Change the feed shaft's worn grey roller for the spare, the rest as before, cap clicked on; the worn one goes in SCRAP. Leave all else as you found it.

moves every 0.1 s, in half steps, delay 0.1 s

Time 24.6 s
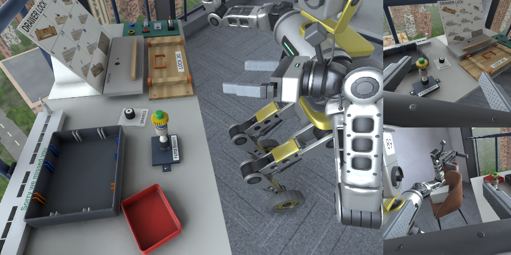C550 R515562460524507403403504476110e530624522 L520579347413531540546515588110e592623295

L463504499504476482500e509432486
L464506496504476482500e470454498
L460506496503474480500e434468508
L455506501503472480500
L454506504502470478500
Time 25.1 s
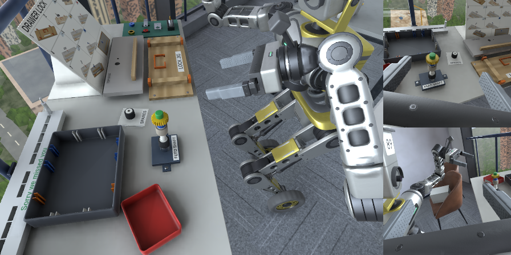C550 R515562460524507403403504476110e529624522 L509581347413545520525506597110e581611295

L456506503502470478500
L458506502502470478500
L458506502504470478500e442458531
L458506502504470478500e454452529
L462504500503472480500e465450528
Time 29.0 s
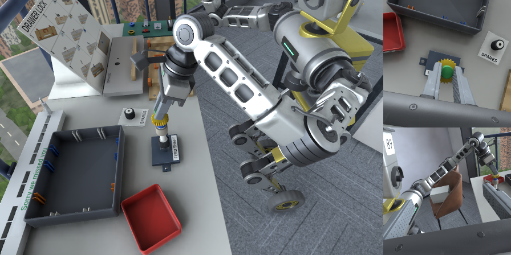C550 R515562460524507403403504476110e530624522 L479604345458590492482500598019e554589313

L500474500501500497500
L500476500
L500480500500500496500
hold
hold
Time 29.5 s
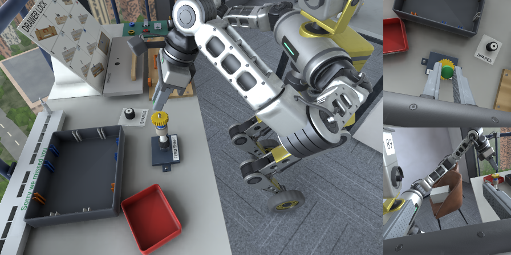C550 R515562460524507403403504476110e530624522 L478598345460591493482500598019e552586316

L500500500
hold
L502500504
L507502517500502500500
L512506535500506500500
L519516562500510500500
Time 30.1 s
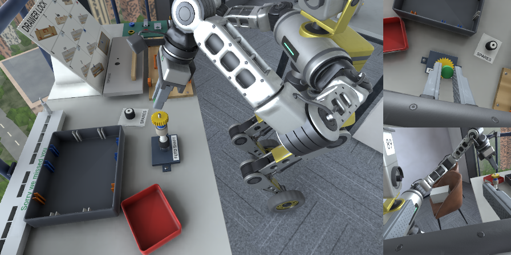C550 R515562460524507403403504476110e530624522 L479598347460591493484500599019e552586316

L525530582500514500500
L524556580500516500500
L521578566502514499500
L515596546502512499500
L511602533500512500500
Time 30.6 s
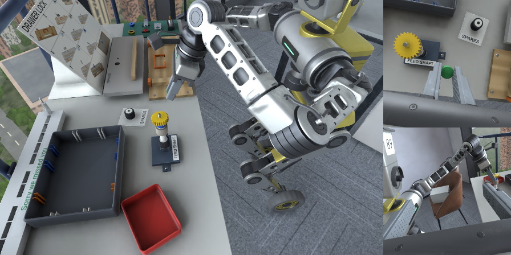C550 R515562460524507403403504476110e530624522 L485612366459591498496500600019e550593316

L509604525500512500500
L508602523500510500500
L506594515e506536490
L502578508500502500500
L501554502
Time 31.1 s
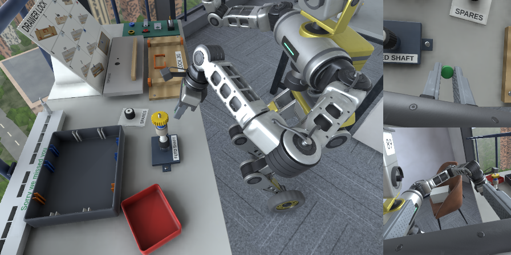C550 R515562460524507403403504476110e530624522 L487638371459591501503501600019e551604313

L501534502
L500516500
L500506500
hold
hold
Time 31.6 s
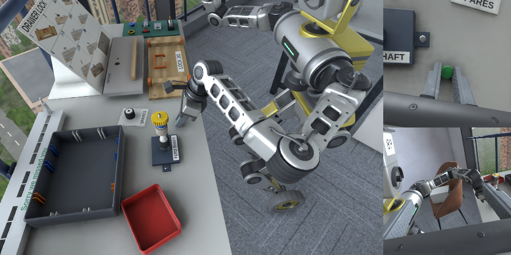C550 R515562460524507403403504476110e529624522 L487644372459591501504500600019e551606313

L500500500500500500518
hold
hold
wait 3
L500484500
L499464498
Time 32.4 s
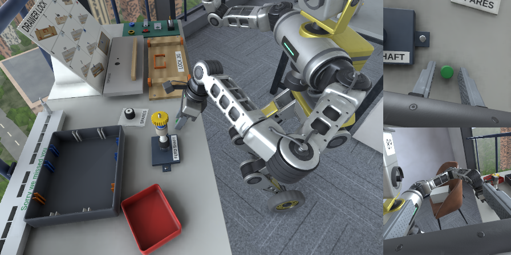C550 R515562460524507403403504476110e529624522 L487644372459591501504500600037e551606313

L497434495
L497412490502498499500
L496398484500494500500
L492398477500490500500
L489400472500488500500
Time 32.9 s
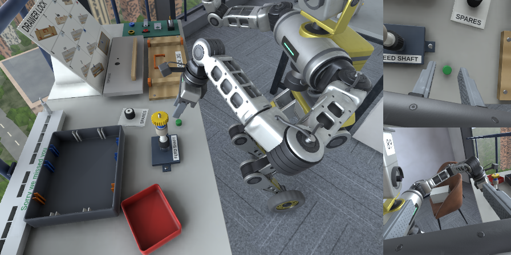C550 R515562460524507403403504476110e529624522 L486623369459591500501500600037e550596315

L488402465500488500525
L484412452500488500500
L478430433500484500500
L474460417500484500500
L473488415500484500500
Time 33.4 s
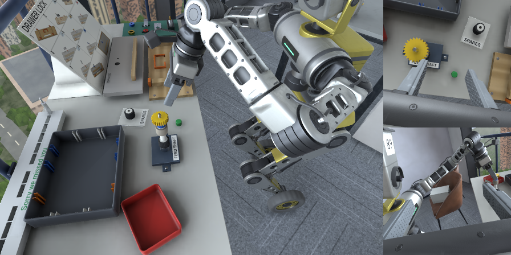C550 R515562460524507403403504476110e529624522 L482601355460591496488500599062e551587316

L479524439
L489550472498496501500
L498550492
L499534498
L500516500
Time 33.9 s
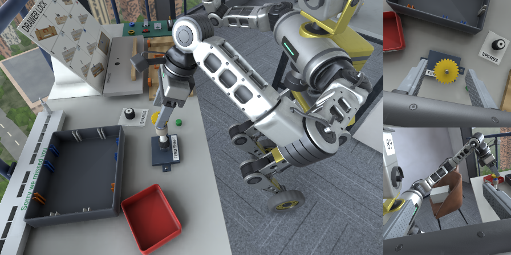C550 R515562460524507403403504476110e529624522 L478609345460591493482500598062e553592313

L500506500
hold
hold
L500500500500500500470
hold
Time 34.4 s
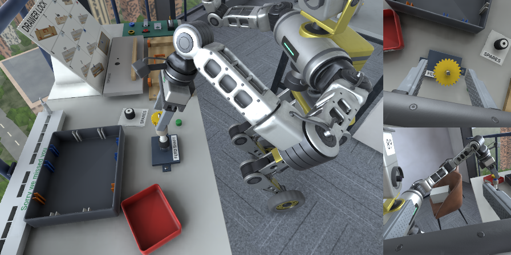C550 R515562460524507403403504476110e529624522 L478610345460591493482500598061e554593312

hold
hold
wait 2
L500482500
L502462499
L507444492500498500500
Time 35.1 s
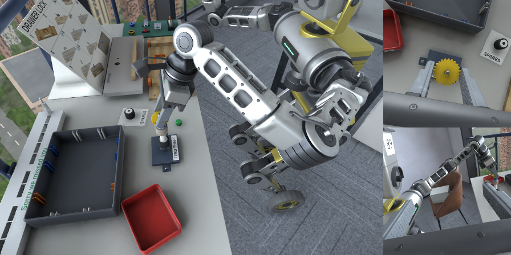C550 R515562460524507403403504476110e529624522 L478608345460591493482500598042e553591313

L517442480500496500500
L539468454500492500500
L557506432500486500500e556508452
L556546427500482500500
L548574441500484500500
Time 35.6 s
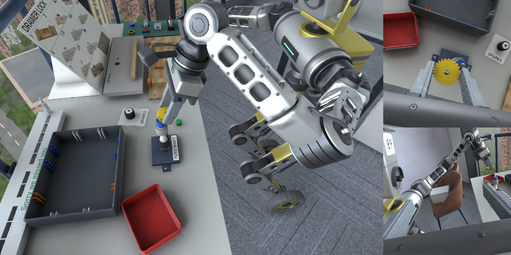C550 R515562460524507403403504476110e530624522 L487601334460591490475500597042e563590306

L536596456499486498500
L526604468502488499500
L521606475502488499500
L518606479500488500500
L512596484
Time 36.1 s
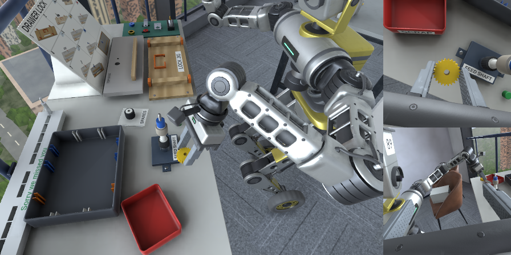C550 R515562460524507403403504476110e530624522 L495627324462591485463500593040e576603297

L507582492
L504558498
L502536499
L500516500
L500508500
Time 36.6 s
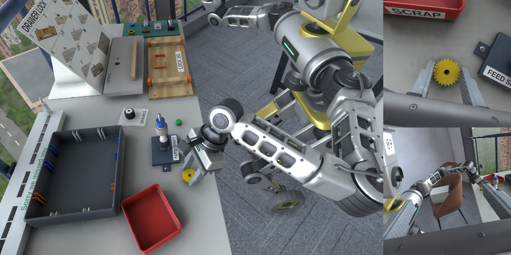C550 R515562460524507403403504476110e530624522 L497644322462591484461500592040e580607296

L500502500
hold
hold
L500500500500500500519
hold
hold
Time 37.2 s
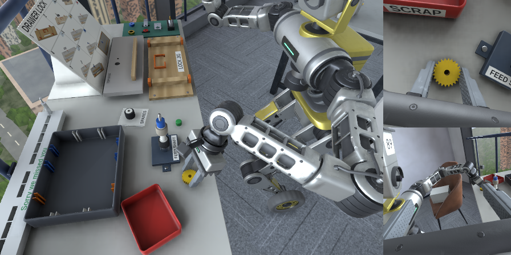C550 R515562460524507403403504476110e530624522 L497644322462591484461500592060e580607296

hold
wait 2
L500480500
L498458501
L494426506e483472507
L490404512500504500500
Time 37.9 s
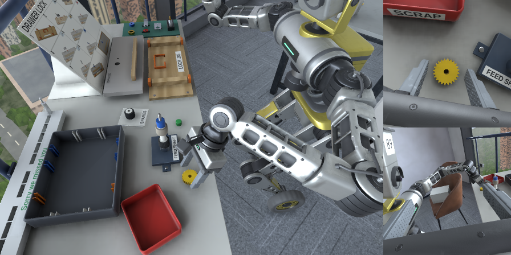C550 R515562460524507403403504476110e530624522 L497639322462591484461500592059e578604297

L485392519500508500500
L481394524500512500500
L475394529500514500500
L469400539500514500483
L457418555500514500500
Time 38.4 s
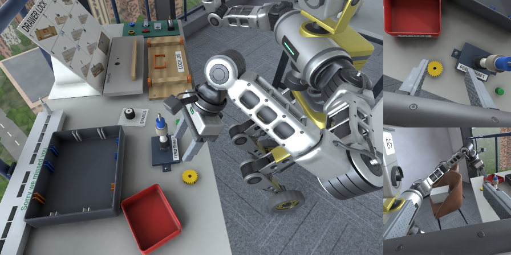C550 R515562460524507403403504476110e530624522 L492610328461591488470500595059e566594303

L445442568498516501500
L443482568498516501500
L450520560499512503500
L470554534501506502500
L489568513e505526488
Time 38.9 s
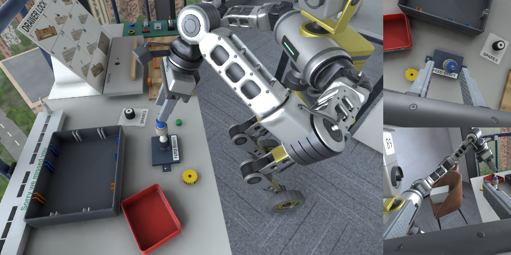C550 R515562460524507403403504476110e530624522 L479604345459591492482500598042e553591313

L500558500
L502538499
L500518500
L500506500
L500502500
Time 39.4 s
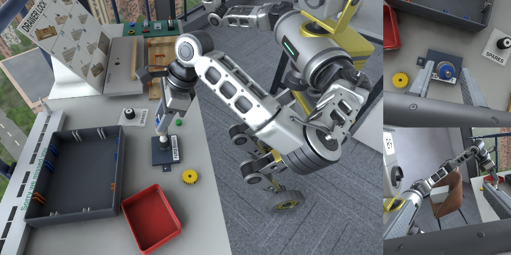C550 R515562460524507403403504476110e530624522 L478615345459591493482500598042e555594311

L500502500500500500470
hold
hold
hold
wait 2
L500482500
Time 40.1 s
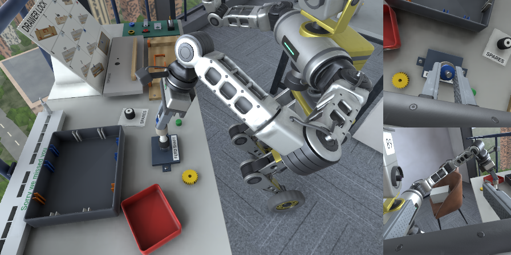C550 R515562460524507403403504476110e530624522 L478615345459591493482500598021e555594311

L500462500
L500442500
L500434504
L497440524500506500500
L492456549500510500500
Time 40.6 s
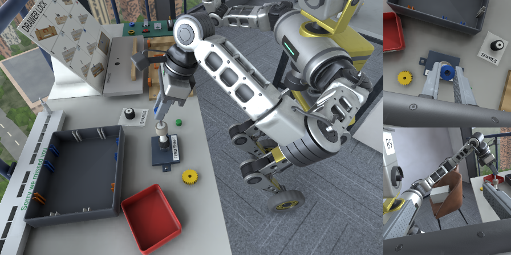C550 R515562460524507403403504476110e530624522 L478603346459591493482500598021e552588315

L487492575498514501500
L486524589498516501500
L488558584500518500500
L489580569502516499500
L492594554502514499500
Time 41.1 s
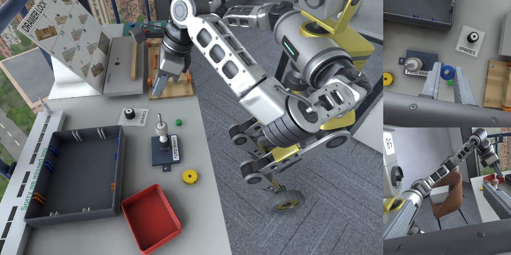C550 R515562460524507403403504476110e530624522 L475607366458591498496500600021e545590322

L494598544500514500500
L496600539500512500500
L495600532500512500500
L496590522
L499576512
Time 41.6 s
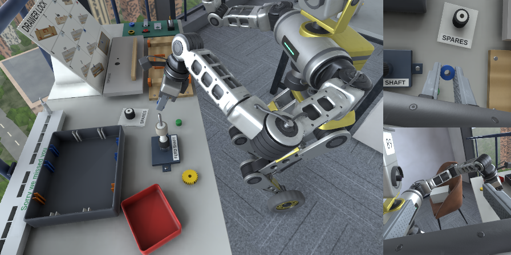C550 R515562460524507403403504476110e530624522 L474633376459591503508501600021e543603322

L500554504
L500534500
L500516500
hold
hold
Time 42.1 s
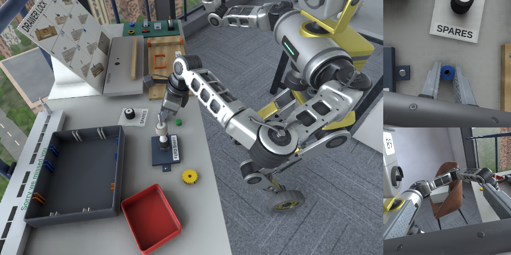C550 R515562460524507403403504476110e530624522 L474644377459591503508500600021e543607322

L500500500
hold
hold
L500500500500500500518
hold
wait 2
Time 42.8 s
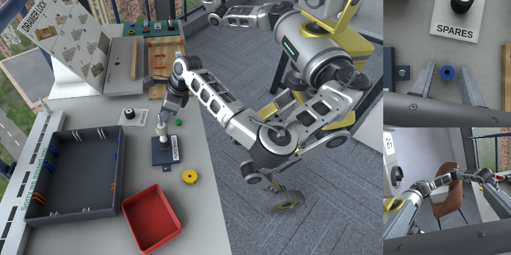C550 R515562460524507403403504476110e530624522 L474644377459591503508500600039e543607322

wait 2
L500482500
L501462497
L501432493
L501410486500496500500
L504398473500492500500
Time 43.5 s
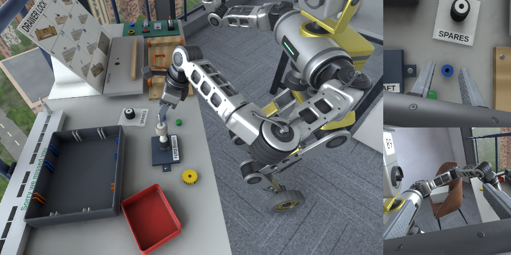C550 R515562460524507403403504476110e530624522 L474631376459591502507500600039e543601322

L505398463501488502500
L506400456501486502500e512446498
L508404451500486500512
L509416436500484500500
L511434419500482500500
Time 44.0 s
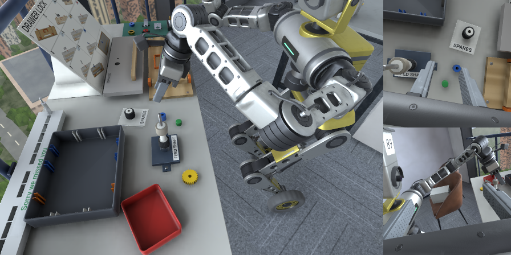C550 R515562460524507403403504476110e530624522 L476605363458591498494500600051e547588321

L514462407500482500500
L513492409498482501500
L507536437498488501500
L504570473
L501582493
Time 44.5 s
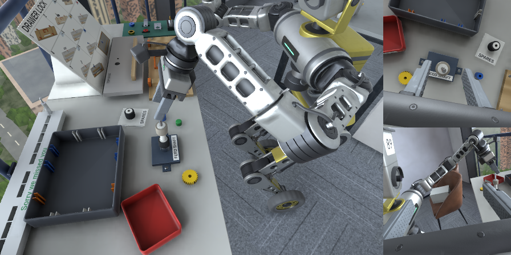C550 R515562460524507403403504476110e530624522 L478608345458591492482500598051e554591312

L500574500
L500554500
L500534500
L500516500
hold
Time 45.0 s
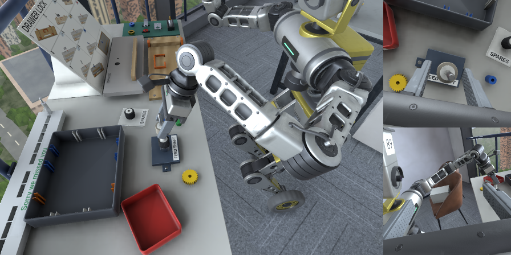C550 R515562460524507403403504476110e530624522 L478620345458590492482500598051e556597310

hold
L500500500500500500470
hold
hold
hold
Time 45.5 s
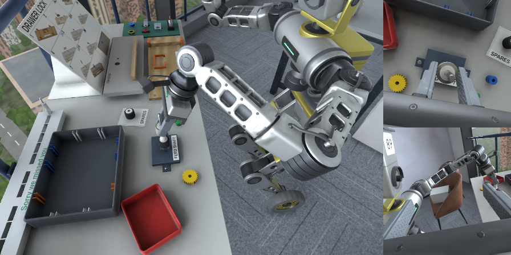C550 R515562460524507403403504476110e530624522 L478620345458590492482500598031e556597310

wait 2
L500484500
L500464500
L501444502
L501434502
L500426500
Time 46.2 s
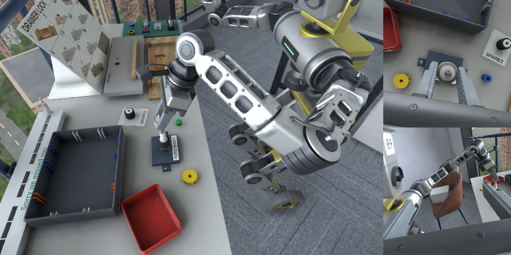C550 R515562460524507403403504476110e530624522 L478610345458591492482500598031e554593312

L500426496500498500500
L497442472500492500500
L496462446500488500500
L494492417501482502500
L493516402501480502500
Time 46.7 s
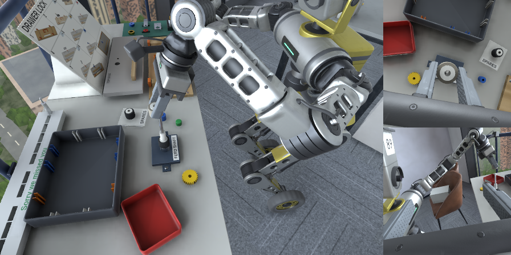C550 R515562460524507403403504476110e530624522 L478597334459590489474500597031e555587313

L493540402500480500500
L495554405499480498500
L496564412498482501500
L494568417498486501500
L496570420500486500500
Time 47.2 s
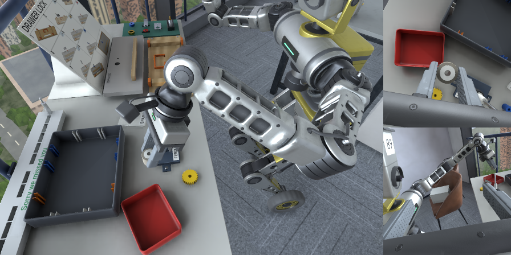C550 R515562460524507403403504476110e530624522 L476612310461590482459500591031e560594306

L495574423500486500500e520524483
L497582434500488500500
L498586449500492500500
L498584471
L499572489498498501500
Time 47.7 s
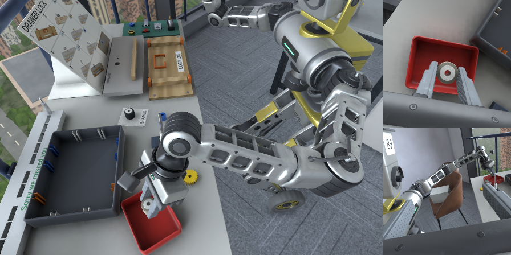C550 R515562460524507403403504476110e530624522 L475633295463591479451500587031e565602303

L500552500
L501532502
L501516502
L500506500
hold
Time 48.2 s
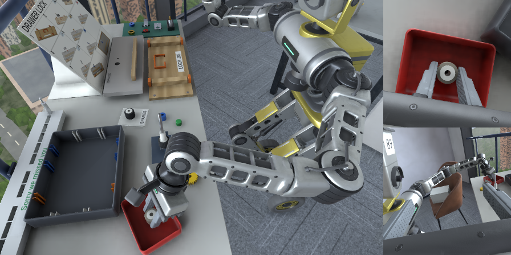C550 R515562460524507403403504476110e530624522 L475641295463590478450500587031e566605302

hold
L500502500500500500512
hold
L500500500
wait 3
L500480500
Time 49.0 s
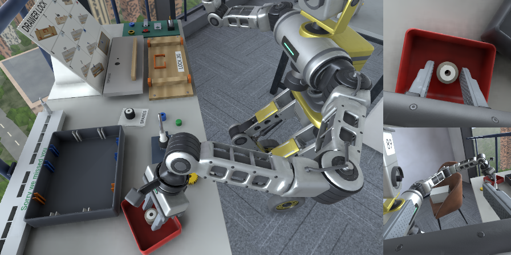C550 R515562460524507403403504476110e530624522 L475642295463590478450500587043e566605302

L498458501
L495430512500502500500
L490412528502504499500
L480416556500510500500
L472436583500518500500
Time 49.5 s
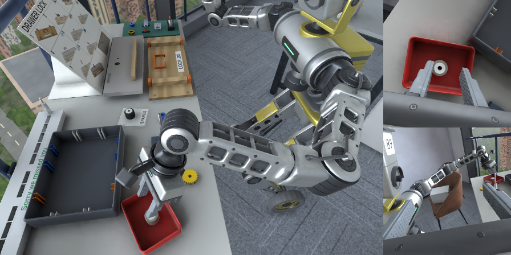C550 R515562460524507403403504476110e530624522 L473624301462590480453500588043e561599305

L467450597500522500500
L467454599500522500509
L464462603500520500500
L462470604500520500500
L461482607500522500500
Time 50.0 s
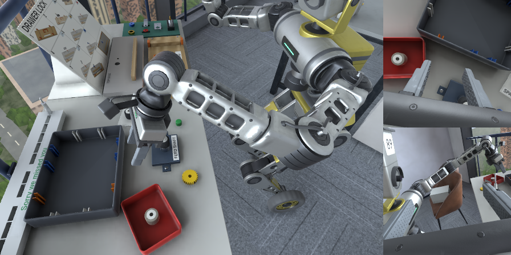C550 R515562460524507403403504476110e530624522 L464613327459591488471500596052e549593316

L462492608501522502500
L462504608501522502500
L463516606500522500500
L464530603500522500500
L466542602500520500500
